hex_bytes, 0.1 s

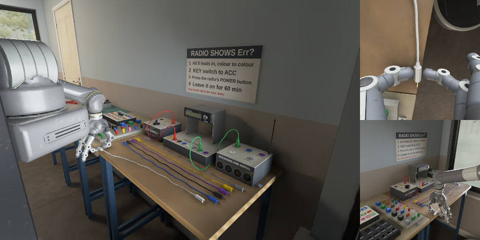R -419 459 940, 0 100 0, -65 0 -76, 17, tips 0 -24 157, 30 100 174, 0 16 159, -30 103 172. Base. Camera 1323, 0 29 96, 100 -1 0

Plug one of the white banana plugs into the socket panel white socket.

7FD8078028117F5800E5980080080080083A7D080080480D80082D7E3800800800
